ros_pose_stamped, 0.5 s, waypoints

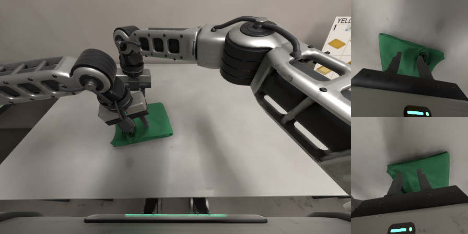R 458 158 79, -6 17 -98, 26 -95 -18, 39. L 334 123 78, 8 -12 -99, -26 96 -13, 42. Base. Head 0 52. Camera 115 0 402, 62 0 -78, 0 -100 0
right_pose: {position: {x: 0.4584, y: 0.1582, z: 0.0789}, orientation: {x: -0.987, y: -0.131, z: 0.019, w: 0.086}}
right_gripper: {position: 0.0392}
left_pose: {position: {x: 0.3340, y: 0.1233, z: 0.0776}, orientation: {x: -0.132, y: 0.989, z: -0.063, w: 0.034}}
left_gripper: {position: 0.0422}
base: {forward: 0.0000, left: 0.0000, turn_left: 0.000}
head: {pan: 0.001, tilt: 0.899}

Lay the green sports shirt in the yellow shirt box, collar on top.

right_pose: {position: {x: 0.4849, y: 0.0698, z: 0.0560}, orientation: {x: -0.985, y: -0.159, z: 0.021, w: 0.064}}
right_gripper: {position: 0.0442}
left_pose: {position: {x: 0.3596, y: 0.0297, z: 0.0561}, orientation: {x: -0.158, y: 0.985, z: 0.066, w: 0.016}}
left_gripper: {position: 0.0452}
head: {pan: 0.003, tilt: 0.898}
